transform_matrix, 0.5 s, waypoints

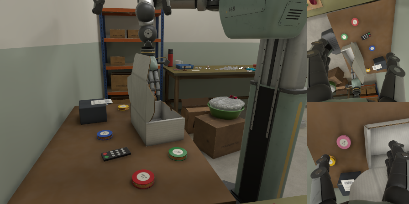R 442 -175 134, 0 1 -100, 5 100 1, 126, tips 0 -75 145, 23 74 147, 0 74 147, -23 74 147. L 591 184 409, 0 0 -100, 90 -43 0, 126, tips 0 76 145, 23 -74 147, 0 -74 147, -23 -74 147. Base. Camera 695 624 340, -31 -90 -30, -94 33 1
right matrix: -0.999 0.046 -0.002 0.442 0.046 0.999 0.006 -0.175 0.002 0.006 -1.000 0.134; gripper: 0.126; thumb: 0.000 -0.075 0.145; index: 0.023 0.074 0.147; middle: 0.000 0.074 0.147; ring: -0.023 0.074 0.147
left matrix: 0.432 0.902 0.000 0.591 0.902 -0.432 0.003 0.184 0.002 -0.001 -1.000 0.409; gripper: 0.126; thumb: 0.000 0.076 0.145; index: 0.023 -0.074 0.147; middle: 0.000 -0.074 0.147; ring: -0.023 -0.074 0.147
base: 0.000 0.000 0.000

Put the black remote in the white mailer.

right matrix: -0.999 0.037 -0.003 0.443 0.037 0.999 0.001 -0.170 0.003 0.001 -1.000 0.134
left matrix: 0.431 0.902 -0.003 0.593 0.902 -0.431 -0.002 0.191 -0.003 -0.002 -1.000 0.407
base: 0.001 0.003 -0.002
